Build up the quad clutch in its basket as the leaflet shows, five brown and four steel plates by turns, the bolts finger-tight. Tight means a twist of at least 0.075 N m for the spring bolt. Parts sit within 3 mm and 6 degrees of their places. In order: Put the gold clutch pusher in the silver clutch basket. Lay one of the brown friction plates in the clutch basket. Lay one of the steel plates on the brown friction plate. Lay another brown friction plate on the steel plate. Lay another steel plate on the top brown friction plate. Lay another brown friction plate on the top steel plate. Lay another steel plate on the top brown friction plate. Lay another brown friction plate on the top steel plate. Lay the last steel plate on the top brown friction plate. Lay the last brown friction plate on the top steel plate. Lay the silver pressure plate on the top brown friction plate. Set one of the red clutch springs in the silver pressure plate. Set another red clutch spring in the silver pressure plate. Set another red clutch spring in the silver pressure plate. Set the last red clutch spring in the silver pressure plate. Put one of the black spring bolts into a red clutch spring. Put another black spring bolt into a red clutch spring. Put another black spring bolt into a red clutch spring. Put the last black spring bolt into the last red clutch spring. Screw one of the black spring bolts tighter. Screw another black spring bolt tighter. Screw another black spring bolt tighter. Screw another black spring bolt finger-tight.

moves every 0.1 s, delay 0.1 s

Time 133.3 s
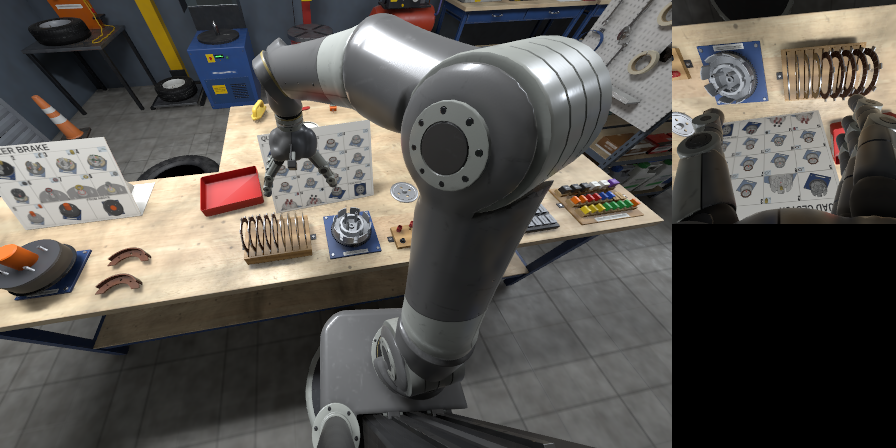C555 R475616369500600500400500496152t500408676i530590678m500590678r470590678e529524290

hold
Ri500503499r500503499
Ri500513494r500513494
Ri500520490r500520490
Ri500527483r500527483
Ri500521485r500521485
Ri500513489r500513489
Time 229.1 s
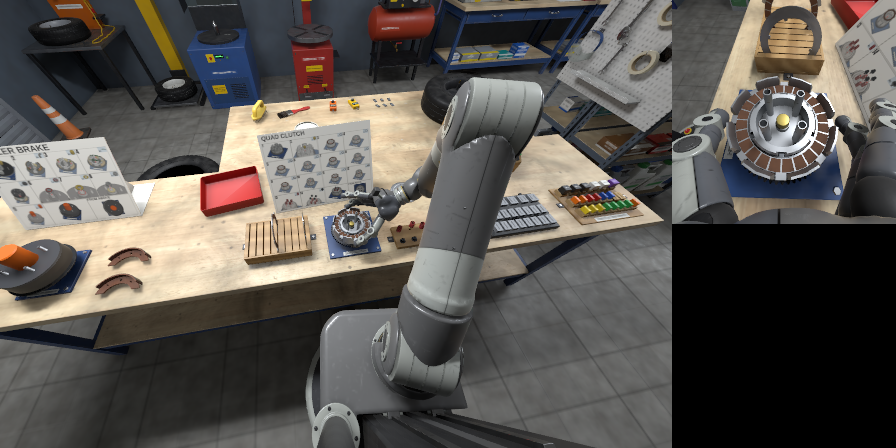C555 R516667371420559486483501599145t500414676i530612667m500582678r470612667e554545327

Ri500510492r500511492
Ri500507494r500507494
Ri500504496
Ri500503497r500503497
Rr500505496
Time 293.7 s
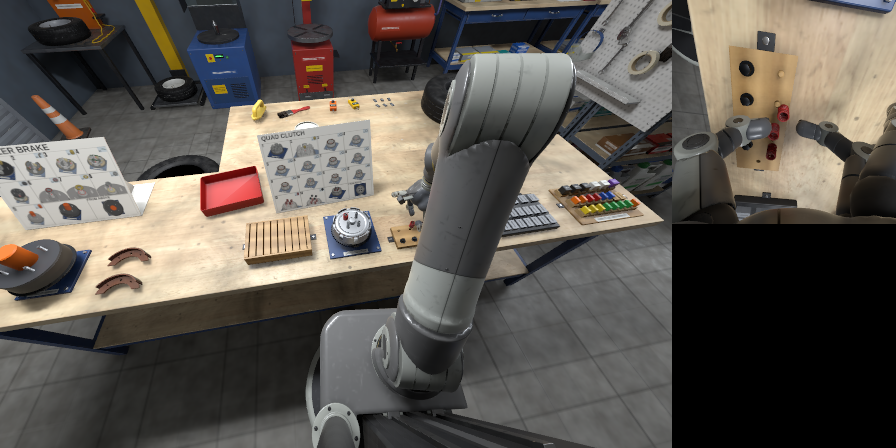C555 R573671377500600499475501597029t500473658i530625657m500525660r470625657e544533312

hold
R499509500500499500500
R499517500
R500519500e499507512
R500515500501500500500e499506510
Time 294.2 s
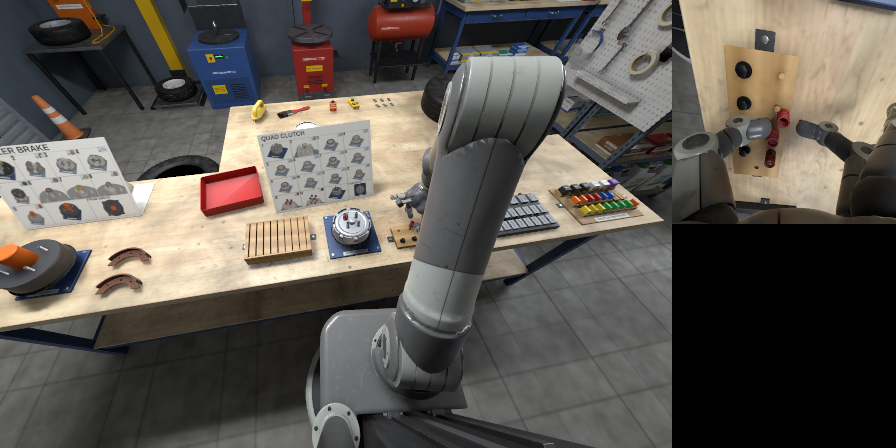C555 R573675377500600499474501597029t500473658i530625657m500525660r470625657e544534314

R500509500
R500503500
hold
Rt500505500m500495500
hold
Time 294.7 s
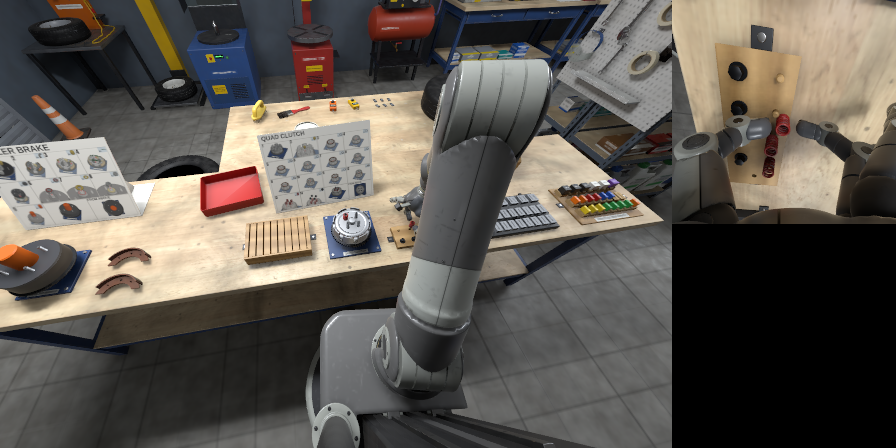C555 R573679377500600500474500597029t500473658i530625657m500525660r470625657e544536317

Rt500505500m500495500
Rt500504500m500495500
Rm500495500
Rt500503500m500495500
Rt500499499m500498499
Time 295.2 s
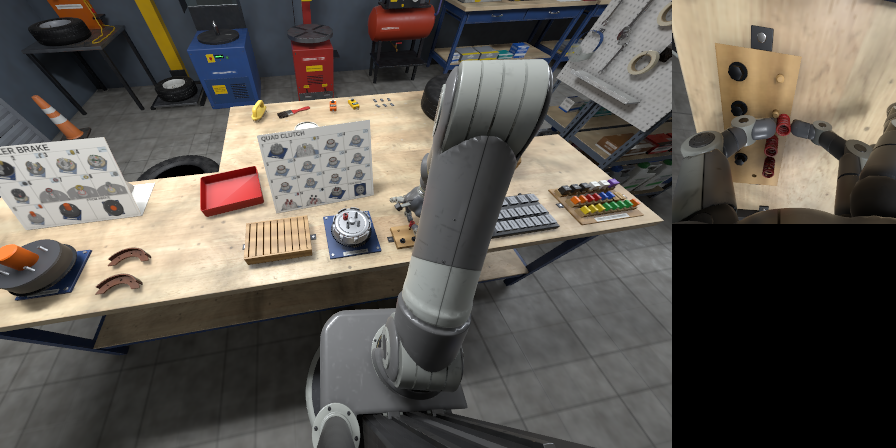C555 R573679377500600500474500597015t500479658i530625657m500517661r470625657e544536317

Rt500501498i500495504m500497497r500497502
Ri500493506r500494505
Rt500503499i500492506m500496498r500493506
Ri500492506r500492506
Ri500492506r500492506
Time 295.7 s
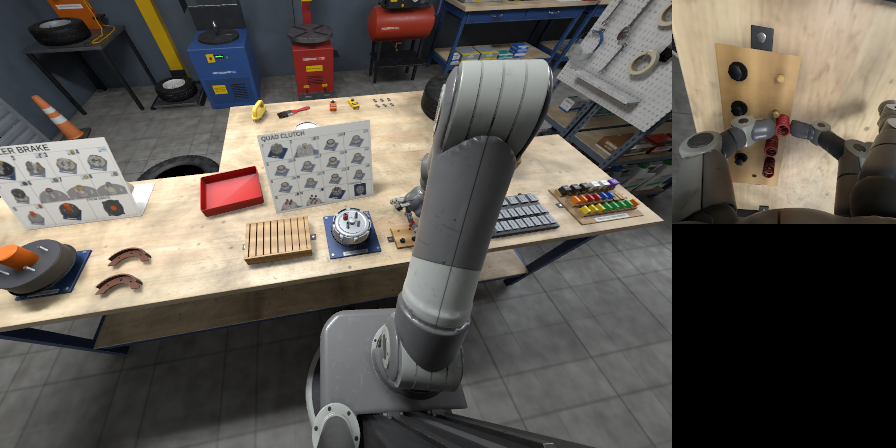C555 R573679377500600500474500597014t500479657i530617663m500516659r470618662e544536317

hold
R500498500i500494504r500494504
R500489500i500494504
R499480500
R495475499500502500500m500496499r500497501
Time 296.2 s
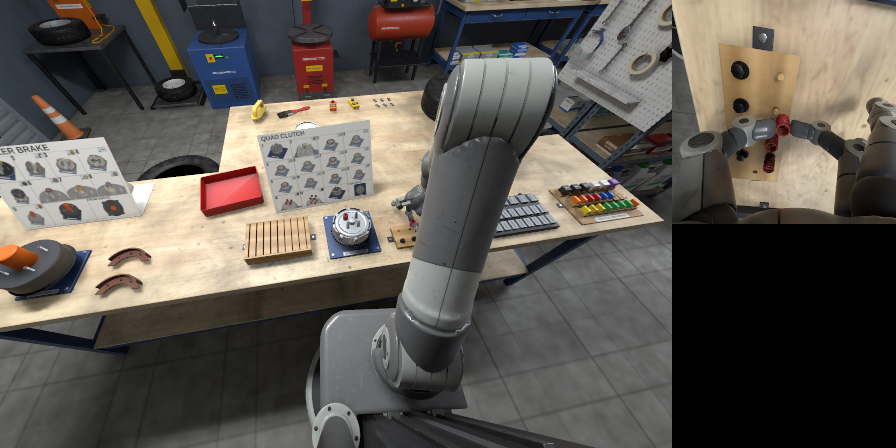C555 R573674377500600500474500597014t500479657i530607670m500516660r470608669e544534314

R490475498500505500500
R480478496500510500500r500498501
R469480494499515500500
R463481493499517500500
R463483493500517500500
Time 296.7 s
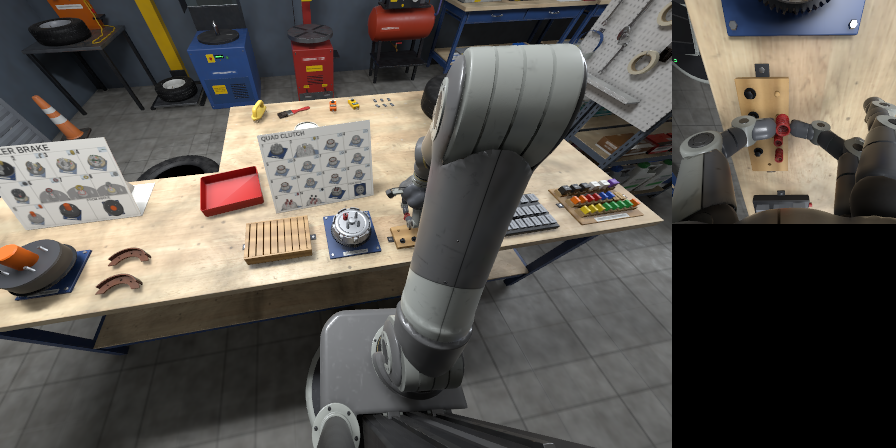C555 R562663375500600500492500600014t500479657i530606671m500516660r470606671e539529305

R463483492500518500500
R463483492499518501500
R462483493499517501500
R462484493500517500500
R463487492500518500500
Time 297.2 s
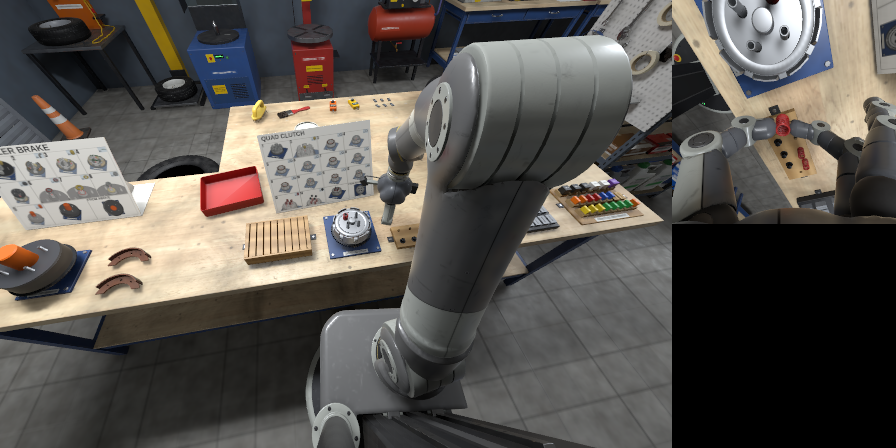C555 R541654371500600500526500597014t500479657i530606671m500516660r470605671e533525293

R463491492499518501500
R463496493499517501500
R465502494500516500500
R476510495500511500500
R489514498500505501500
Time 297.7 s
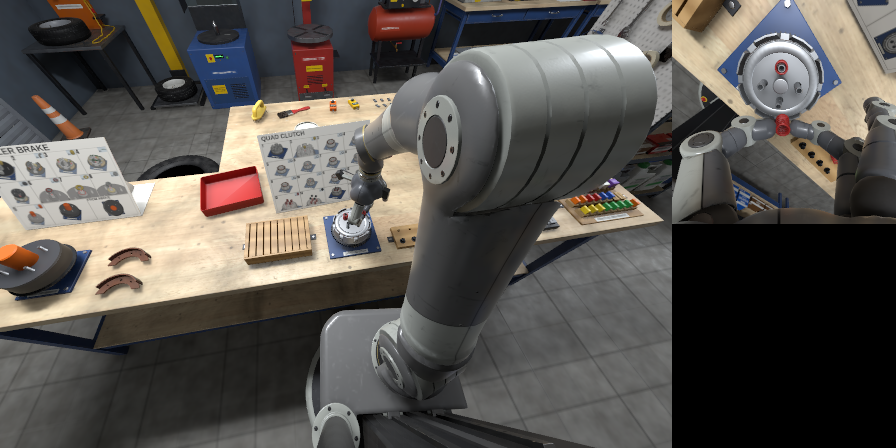C555 R521652366501600500556499583014t500479657i530606671m500516660r470605671e530524288

R497510500
hold
R500500499
hold
R500501500
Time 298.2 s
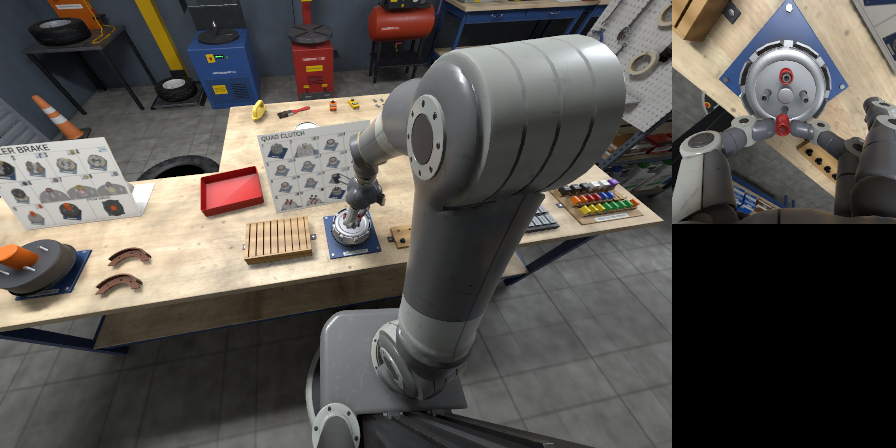C555 R520655366500600500557500582014t500479657i530606671m500516660r470605671e529524289

R501504501
R501507501500501500500
R501510501
R501512500
R500514499
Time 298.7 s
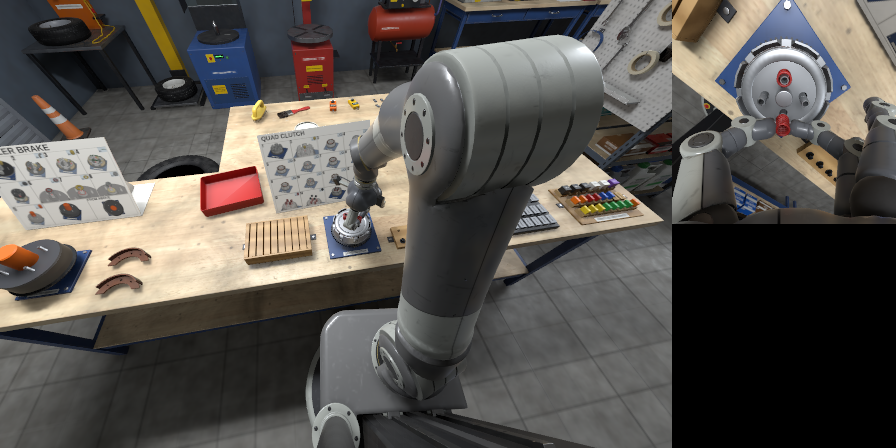C555 R520659367500600500558500581014t500479657i530606671m500516660r470605671e528525291

R500514500
R500508500
R500502500
hold
hold
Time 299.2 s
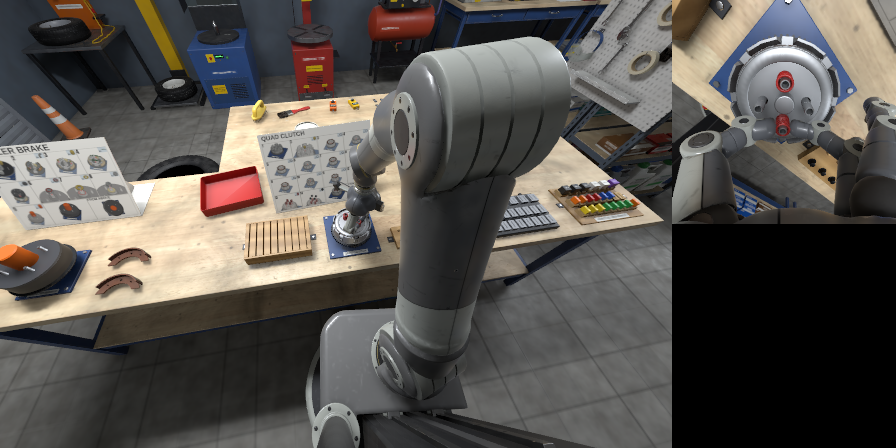C555 R520663366500600500558500581014t500479657i530606671m500516660r470605671e526526295

Rt500501500m500497499
Rm500499500
Rt500499500m500501500
Rt500498500m500502500
Rt500496500m500503500
Rt500495500m500504500
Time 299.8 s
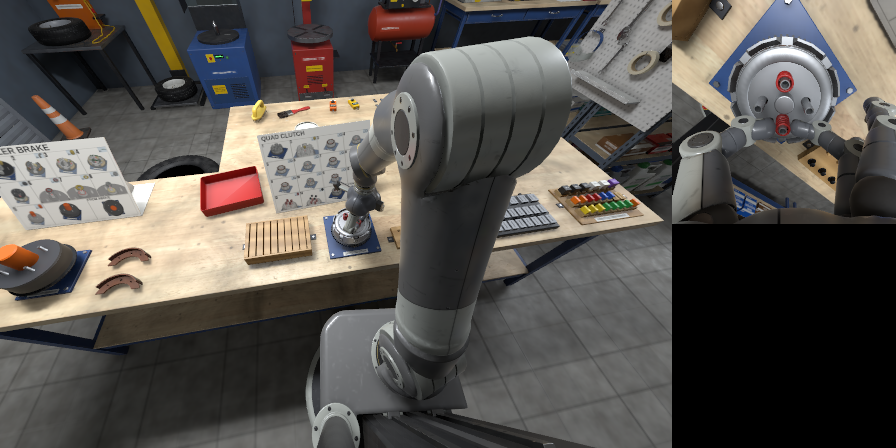C555 R520663366500600500558500581016t500478658i530606671m500517661r470605671e526526295

Ri500509494m500506500r500509494
Rt500498500i500514490r500514491
Ri500514490r500514490
Ri500510492r500510492
Ri500506495
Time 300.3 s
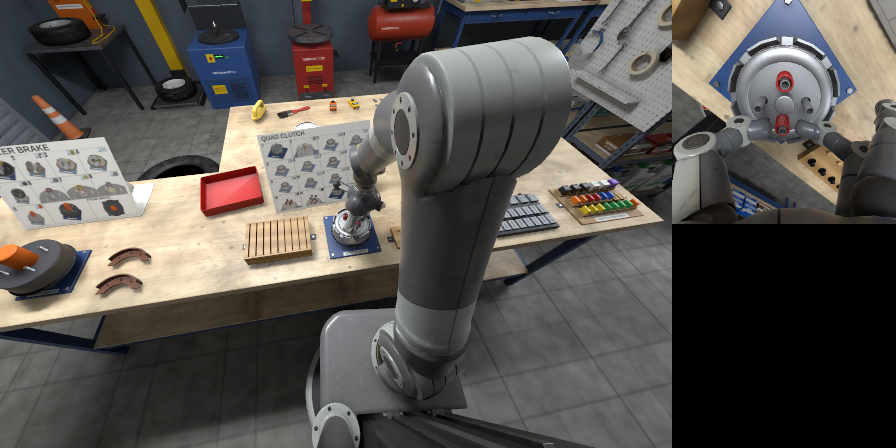C555 R520663366500600500558500581027t500473658i530618662m500524661r470619662e526526295

Rr500503497
Ri500502498r500503497
hold
Rr500503497
R500498500r500503497
R500488500
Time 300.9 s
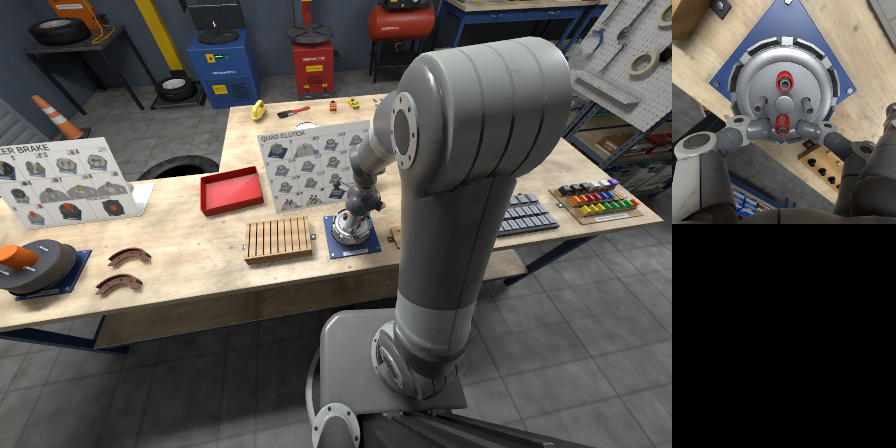C555 R520663366500600500558500581028t500473658i530624657m500524661r470617664e526526295

R502476500500499500500m500501499r500505496
R508470501500495500500r500506495
R514471502499490500500
R520482503499485500500r500505496
R523493504500482500500r500505496
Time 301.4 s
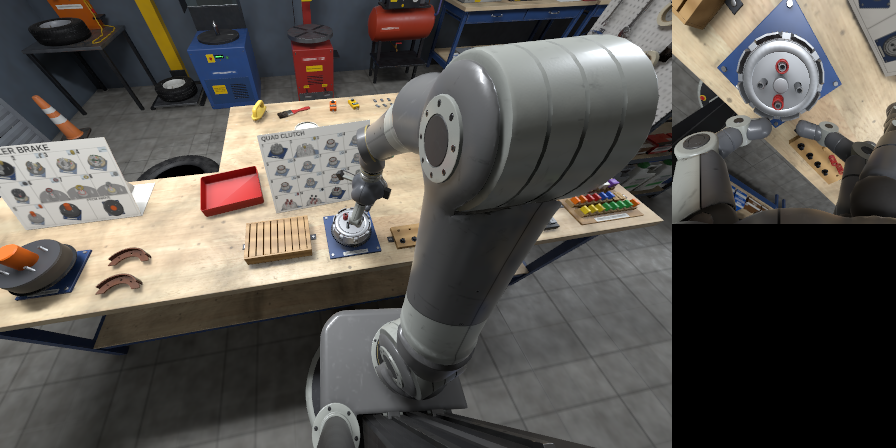C555 R525650367500600500549500587028t500473658i530624657m500525660r470618663e531523287

R525500504500482499500r500505496
R526503504499482499500r500504496
R526505504499482500500
R525506504500482500500r500503497
R525507503500481500500r500505496
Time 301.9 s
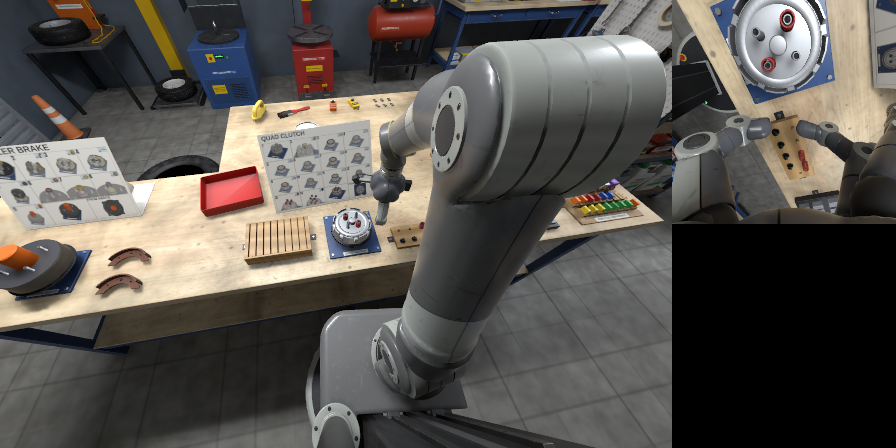C555 R540651369500600500512500599028t500473658i530624657m500525660r470621660e534524290

R525509503500481500500
R526510504500482500500r500503497
R526509504500482499500
R525509504501482499500
R525510503501482500500
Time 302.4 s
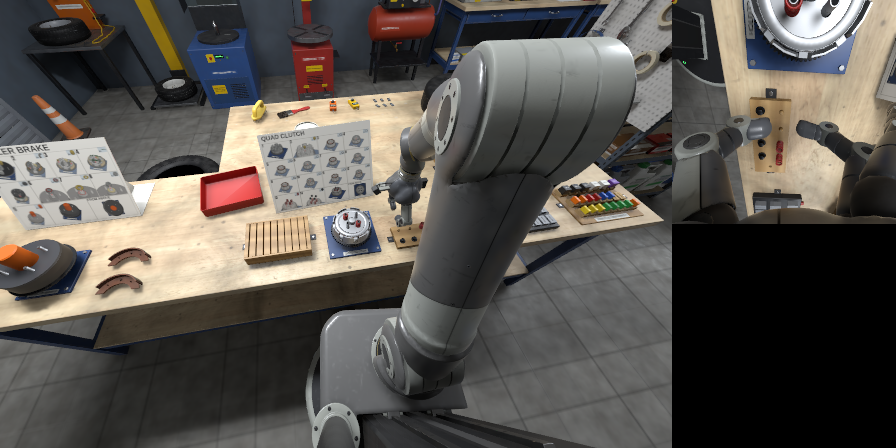C555 R553656371500600499479501598028t500473658i530624657m500525660r470625656e536525295

R526510503500482500500
R526509504500481500500
R525509504500481500500
R525509504500482500500
R526510503500482499500
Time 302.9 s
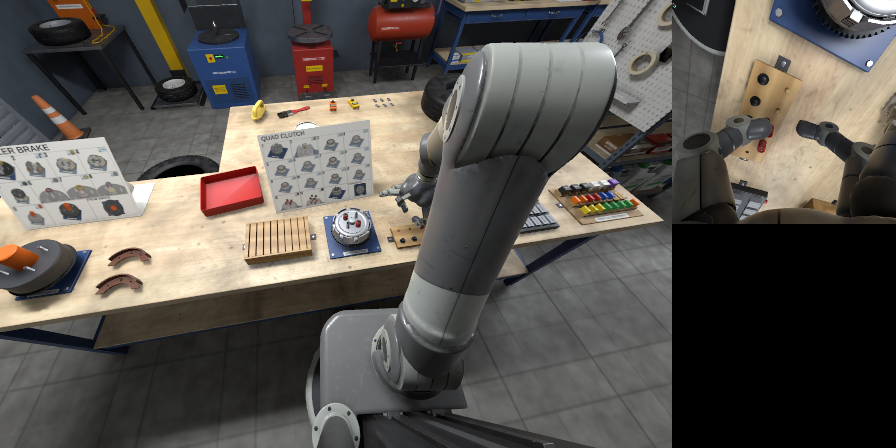C555 R567661373500600499446500584028t500473658i530624657m500525660r470625656e541528302

R526510503501482499500
R525510503501482500500
R524510503500483500500e510508513
R518514503500487500500
R510516502500492500500
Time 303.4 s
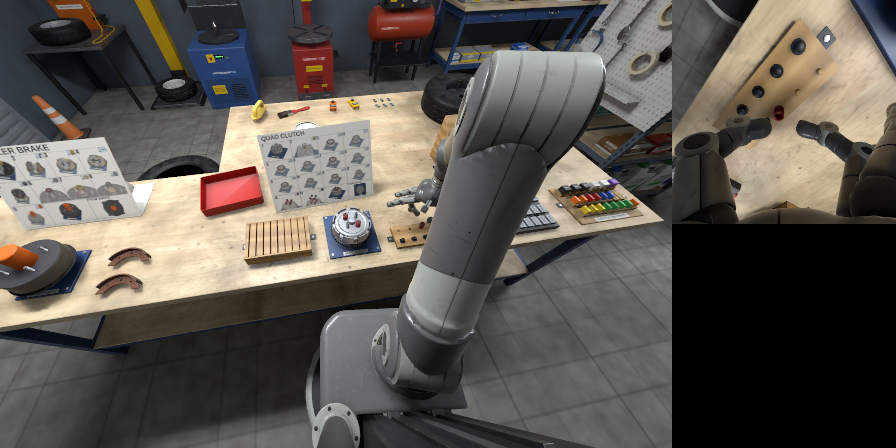C555 R580667375500600499421500561028t500473658i530624657m500525660r470625656e547532309

R504511500
hold
hold
hold
R500508500501500499500
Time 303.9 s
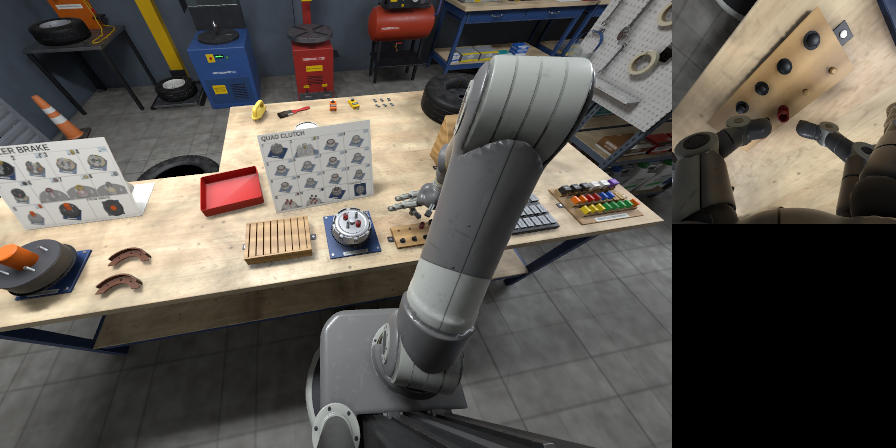C555 R582671375500600499418500558028t500473658i530624657m500525660r470625656e549534312

R501517501
R500519501501500500500
R500515501
R500508499
hold
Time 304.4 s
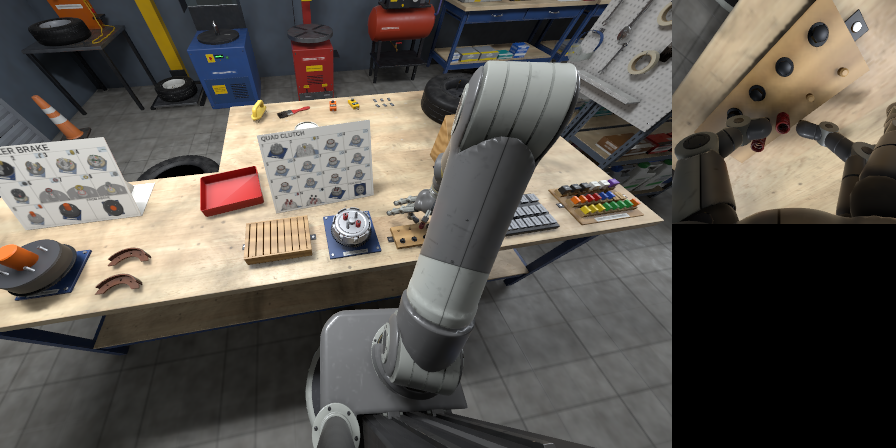C555 R582678376500600500418500558028t500473658i530624657m500525660r470625656e550536316

hold
Rt500504500m500496500
Rt500505500m500495500
hold
Rt500503500m500495500
Rt500503500m500495500
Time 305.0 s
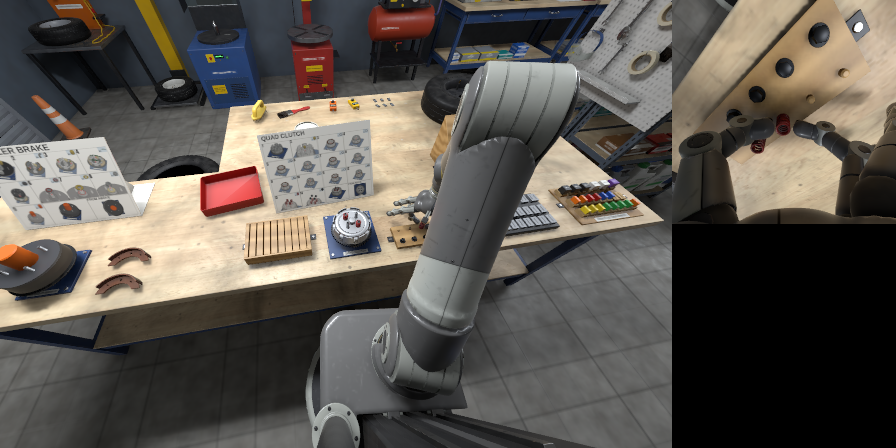C555 R582678376500600501418500558020t500477658i530624657m500521660r470625656e551536316

Rt500503500m500495500
Rt500499500m500499500
Rt500500498i500497503m500497498r500497503
Rt500501498i500494505r500493506
Rt500503498i500493506m500496498r500493506
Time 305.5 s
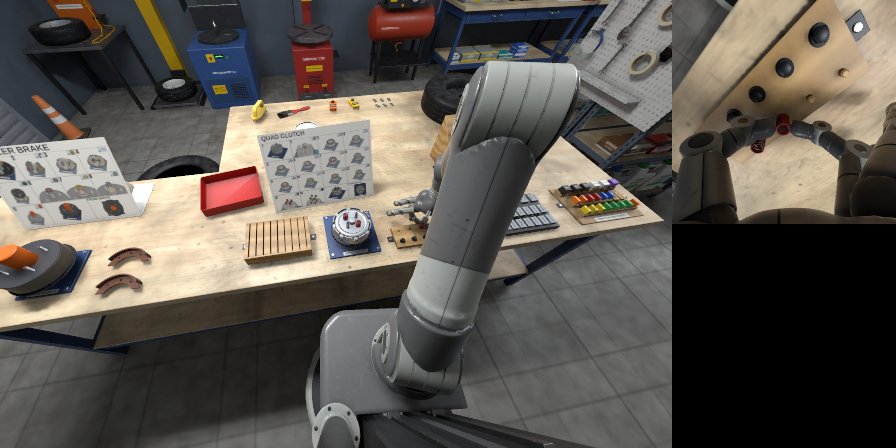C555 R582678376500600501418500558016t500478657i530622659m500517659r470623659e550536316

Rt500503499i500492506r500492506
Rt500502500i500492506r500492506
Ri500492506r500492506
R500499500i500492505r500492505
R500490500i500494504r500495503
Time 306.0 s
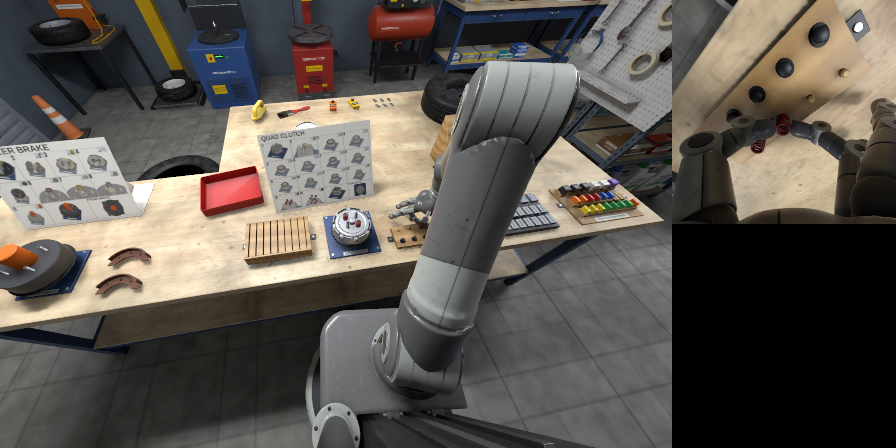C555 R582678376500600500418500558015t500478658i530611668m500517659r470612667e551536316

R499481500
R496476500i500498501r500497501
R490476500
R478478501
R466481500
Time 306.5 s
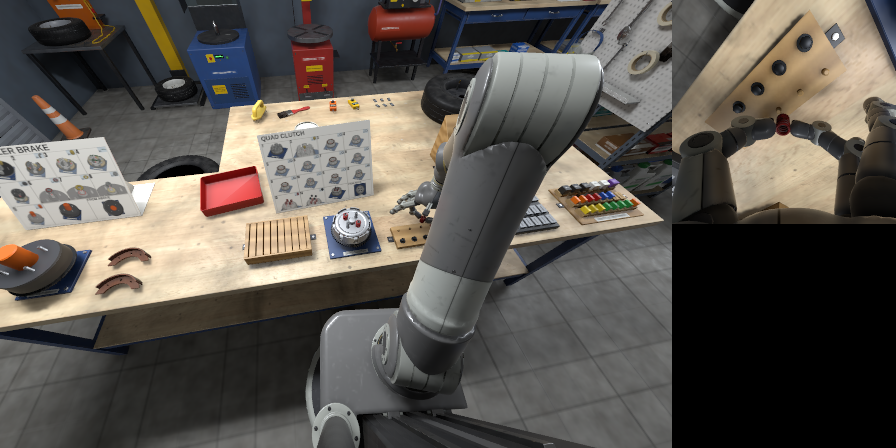C555 R579668376500600501418500558015t500478658i530605671m500517659r470605671e548532310

R457482500
R454482500
R453482500
R453482500
R453483500
